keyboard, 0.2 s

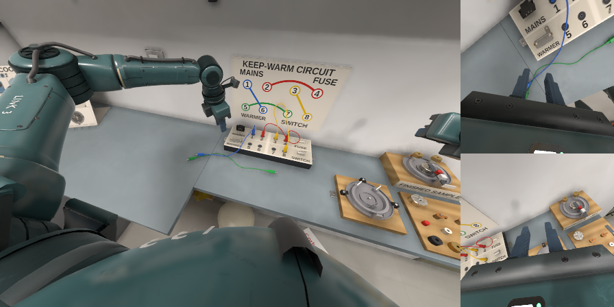R 476 234 275, 44 59 68, 84 1 -55, 30. L -35 352 475, 10 98 19, 47 12 -87, 30. Base. Head 18 47. Camera 1409, 0 73 68, 100 0 0

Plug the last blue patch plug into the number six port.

L> a34 f15 s4 k5 e3 j11
